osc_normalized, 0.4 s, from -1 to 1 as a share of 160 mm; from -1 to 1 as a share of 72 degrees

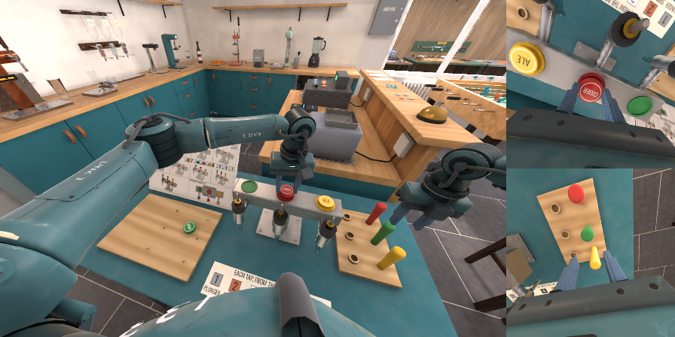R 441 -340 186, 0 0 -100, -10 -100 0, 46. L 481 -17 211, 0 0 -100, -11 99 0, 42. Base. Head 11 40. Camera 113 16 590, 75 15 -64, 19 -98 0

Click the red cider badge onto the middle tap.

[0.000, 0.000, 0.000, 0.000, 0.000, 0.000, 0.17, 0.003, 0.011, -0.091, 0.000, 0.000, 0.008, 0.42, 0.000, 0.000, 0.000, 0.000, 0.000]
